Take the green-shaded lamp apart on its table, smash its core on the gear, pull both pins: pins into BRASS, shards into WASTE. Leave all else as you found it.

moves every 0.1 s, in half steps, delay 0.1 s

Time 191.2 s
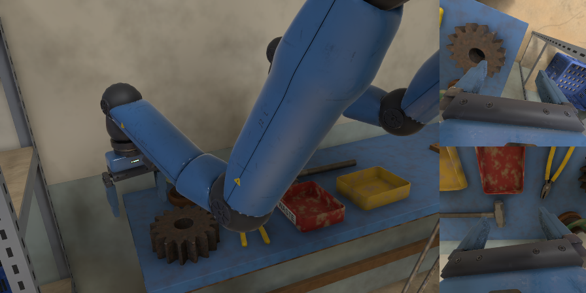C523 R534599489500600500413500451094e587565435 L447607427500600501413500451094e501573373

hold
L489488517511500510500
L471468541527502527500
L460456554538504537500
L458452557539502539500
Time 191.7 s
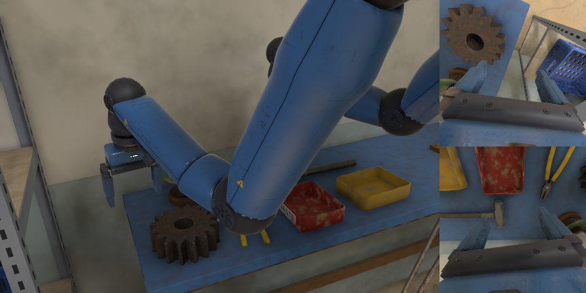C523 R534599489500600500413500451094e587565435 L443602433487598514413495452094e503573372

L470464543530502530500
L488484519
L497496505
hold
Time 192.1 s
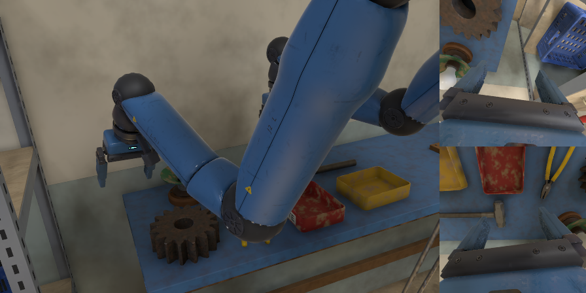C523 R534599489500600500413500451094e587564435 L438596440471591530413488451094e506575370

hold
B502498498
B507491493
B514483487
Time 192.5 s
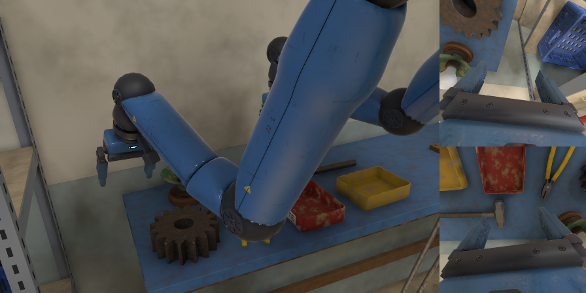C523 R534599490500600500412500452094e587565435 L438596441471591531413489452094e506575371

B520476482
B524470478
R505504509 B527467476
B527467475
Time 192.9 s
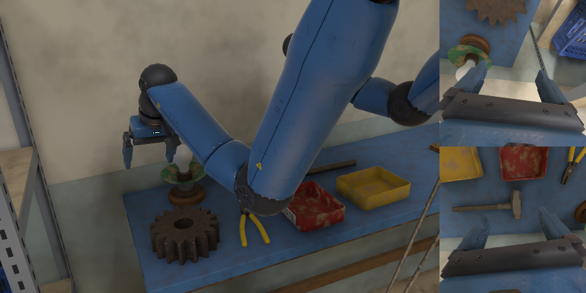C523 R549599507500600500410500457094e597565447 L450596464473591532410489457094e512575387

B525468475
B522472478
B518478483
B513485488
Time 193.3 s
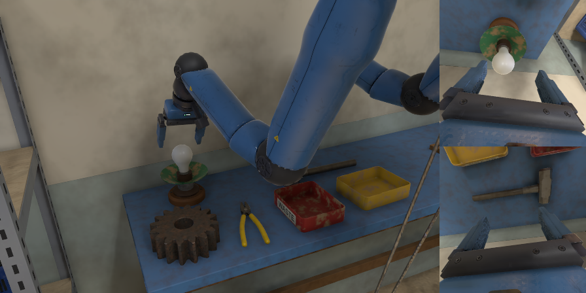C523 R567599526500600500407500464094e611565463 L465596490475591534408488464094e522575409

B506493494
hold
hold
hold
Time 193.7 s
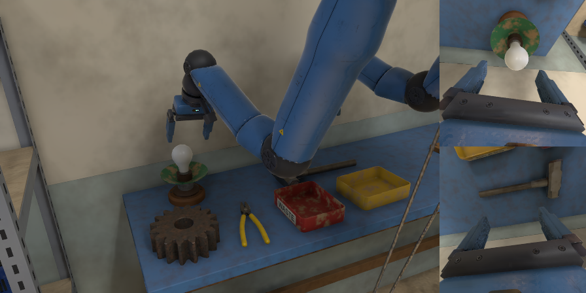C523 R571599529500600500406500465094e615565467 L469596496476591534407488465094e525575416

hold
hold
hold
hold
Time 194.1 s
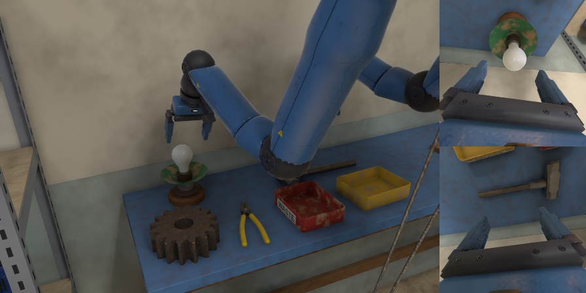C523 R571599529500600500406500465094e615565467 L468596495476591534407488465094e525575415

hold
hold
L497502501487538509490
L496504504471578519500
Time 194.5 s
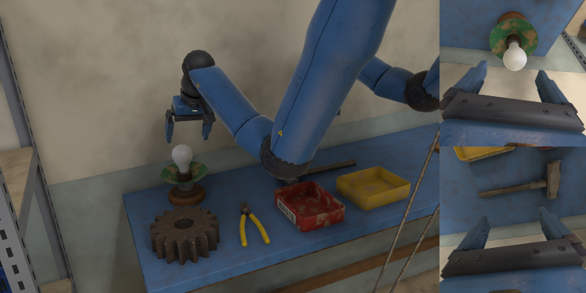C523 R570599529500600500406500465094e615565467 L468596495476591534406487469094e525575416

L495504506466590519500
L495506506467590517500
L493506505471592514500
L494504504473594514500
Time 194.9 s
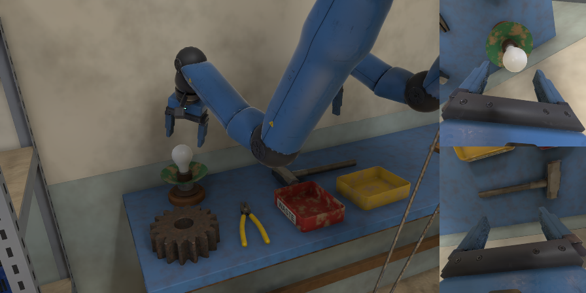C523 R571599529500600500406500465094e615565467 L467598497483596524412474541084e521572421

L494504504474594512500
L494504504476594508500
L494504504478596505500
L493504505480596504500
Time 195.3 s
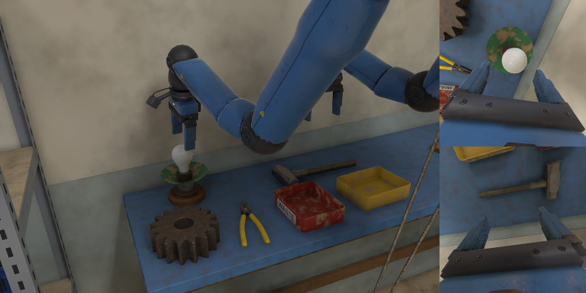C523 R571599529500600500406500465094e615565467 L465599497490598515465483592084e516567427

L493504505481596502500
L494504504482596500500
L494502504484596496500
L496502504487590494500
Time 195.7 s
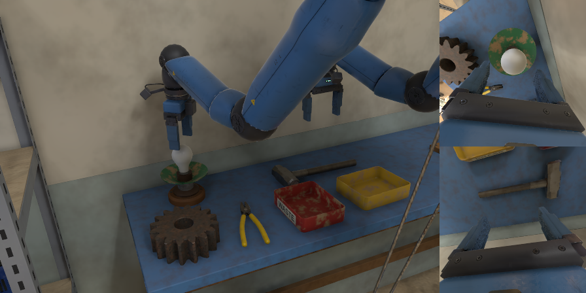C523 R571599529500600500406500465094e615565467 L464600499497600505538497592084e512562433

L496502503493556496500
L500500500
L501498498500502500500
hold
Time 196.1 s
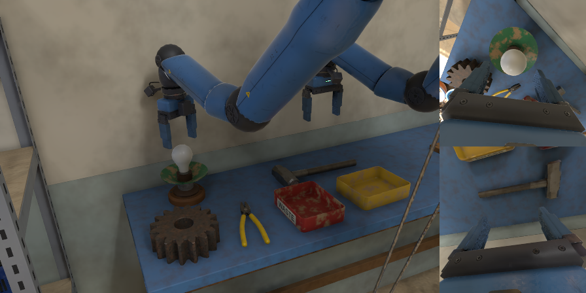C523 R571599529500600500406500465094e615565467 L463600499500600500567500574084e509558436

L500502500
L502524501
L503546504
L503556504
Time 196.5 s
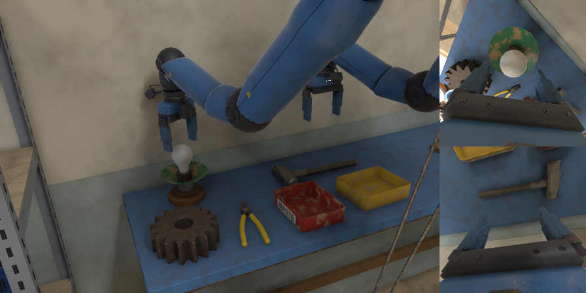C523 R571599529500600500406500465094e615565467 L463604499500600500567500574084e510558436

L501552503
L502536501502502501500
L500520500
L500508500500500500500
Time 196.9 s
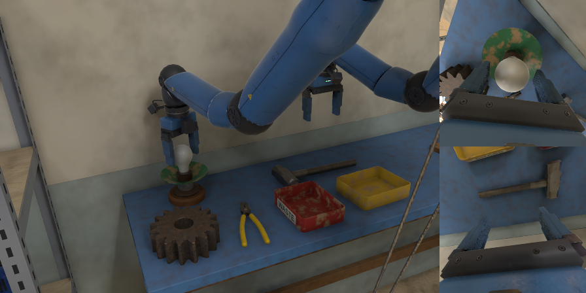C523 R571599529500600500406500465094e615565467 L464614500500600500567499574084e510559435

hold
hold
L500498500500500500494
hold
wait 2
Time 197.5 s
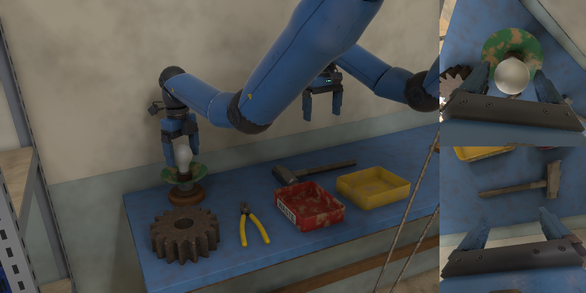C523 R571599529500600500406500465094e615565467 L464615500500600500567500574084e510559435

L500500500500500500494
hold
L500500500500500500494
hold
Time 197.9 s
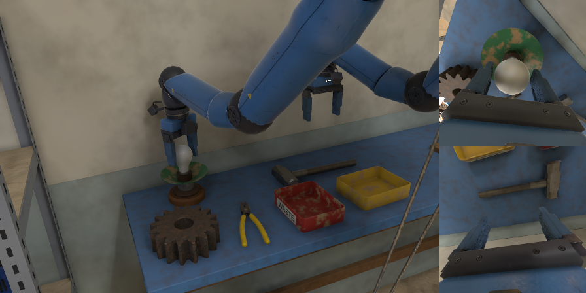C523 R571599529500600500406500465094e615565467 L464615500501600500567500574072e510559435

L500498500502500501494
hold
L501500498500500500494
hold
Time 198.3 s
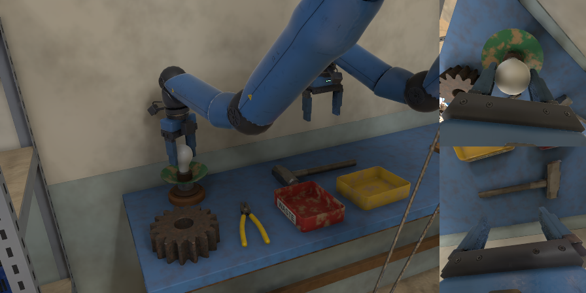C523 R571599529500600500406500465094e615565467 L463615500500600501567499574060e510559435

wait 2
L503500499500500500494
hold
L502504501
L502508501498492499500
L502508501498456499500
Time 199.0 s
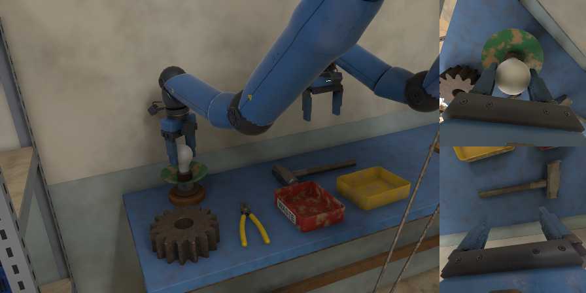C523 R571599529500600500406500465094e615564467 L463615500500600501567499574059e510559435

L500508500499416502500
L500508500499398502500
L500508500498394499500
L500508500498394499500
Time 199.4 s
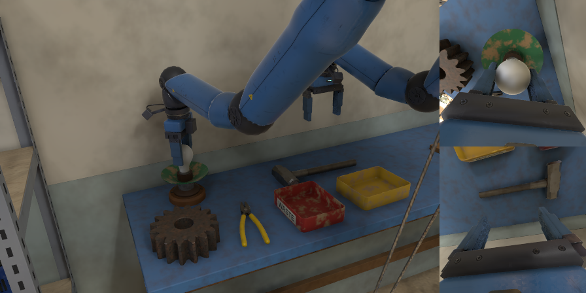C523 R571599529500600500406500465094e615565467 L464615500500600501520499598059e510559435

L500508500498394499500
L500508500498394499500
L500508500498396499500
L500508500498394499500
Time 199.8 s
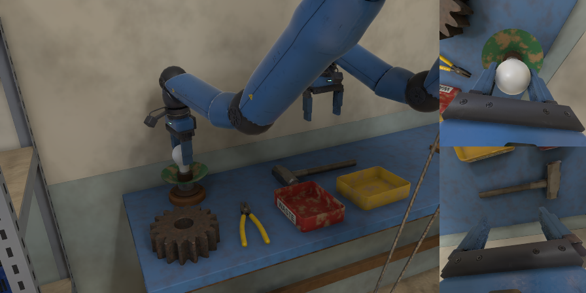C523 R571599529500600500406500465094e615565467 L464615500500600501443499582059e510559435

L500508500498394499500
L500508500498396499500
L500508500499394497500
L500508500499394497500
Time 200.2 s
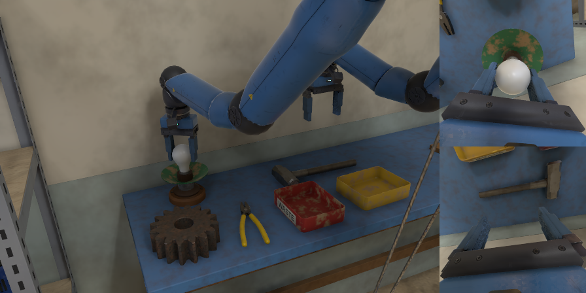C523 R571599529500600500406500465094e615565467 L464614500499600501401499516059e511559435

L500508500499394497500
L502508501501396498500
L502508501501396498500
L500508500501394498500
